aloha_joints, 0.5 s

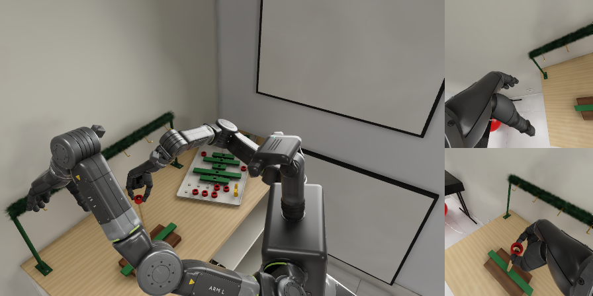R joints 112 31 -74 99 77 -79 80, 535 -23 296, 2 42 -91, 100 -3 1, 13, tips 15 29 124, 15 68 125, 7 45 63, -10 43 56, -22 42 51. L joints 125 15 -47 43 53 -110 18, 594 203 479, 0 0 -100, -100 0 0, 96, tips 15 12 123, 21 -106 124, 4 -106 125, -13 -107 122, -28 -104 102. Torso joints 215. Base. Camera 90 654 1031, 18 -79 -58, -98 -21 -2
[2.187, 0.260, -0.821, 0.751, 0.920, -1.917, 0.319, 1.00, 0.015, 0.012, 0.123, 0.021, -0.106, 0.124, 0.004, -0.106, 0.125, -0.013, -0.107, 0.122, -0.028, -0.104, 0.102, 1.954, 0.545, -1.284, 1.721, 1.350, -1.379, 1.394, 0.13, 0.015, 0.029, 0.124, 0.015, 0.068, 0.125, 0.007, 0.045, 0.063, -0.010, 0.043, 0.056, -0.022, 0.042, 0.051, 0.215, 0.000, 0.000, 0.000]

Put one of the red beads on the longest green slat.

[2.190, 0.258, -0.821, 0.748, 0.920, -1.917, 0.317, 1.00, 0.015, 0.012, 0.123, 0.021, -0.106, 0.124, 0.004, -0.106, 0.125, -0.013, -0.107, 0.122, -0.028, -0.104, 0.102, 1.953, 0.557, -1.314, 1.739, 1.345, -1.351, 1.408, 0.00, 0.016, 0.039, 0.121, 0.016, 0.057, 0.123, 0.007, 0.044, 0.063, -0.011, 0.043, 0.056, -0.022, 0.042, 0.050, 0.215, 0.000, 0.000, 0.000]
